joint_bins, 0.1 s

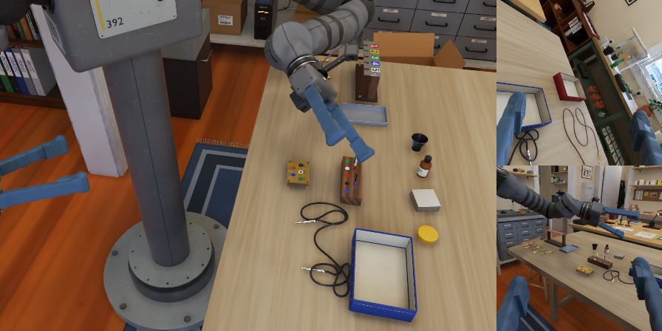R joints 4 39 17 109 -89 111 -109, 397 -251 245, 2 100 -7, 98 -1 21, 124. L joints 48 52 -62 133 21 -81 -39, 598 171 231, 96 -15 -25, 7 -71 70, 124. Camera 976 -288 742, -59 39 -70, 54 84 1

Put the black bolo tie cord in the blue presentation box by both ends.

128 128 128 128 128 128 128 255 130 122 124 126 145 109 120 255
